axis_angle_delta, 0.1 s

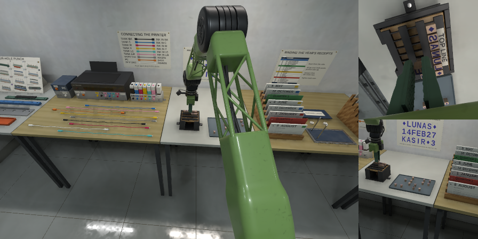R 919 193 114, 0 -1 -100, 100 0 0, 13. Base. Camera 25 201 794, 76 5 -64, 7 -100 0

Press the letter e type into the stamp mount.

position: 0.2 0.5 -0.5; rotation: 0.74 -0.67 0.04 0.2; gripper: 0.0
base: 0.0 0.0 0.0
